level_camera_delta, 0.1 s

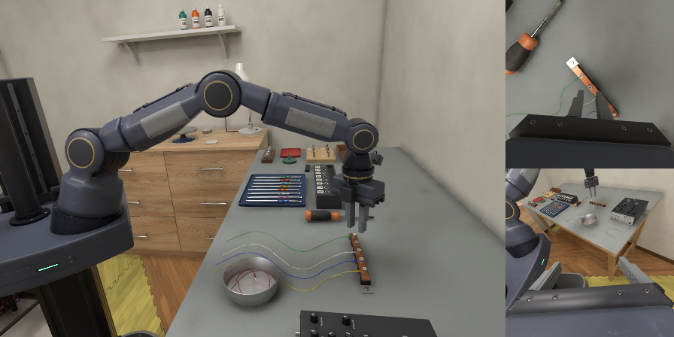R -436 191 215, 64 56 52, 56 11 -82, 110. L 227 388 629, 3 100 -1, 59 -2 -80, 22. Camera 465, -2 34 94, 100 7 0

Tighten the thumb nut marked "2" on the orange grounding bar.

R500500500500500500500 L487463502498500483540
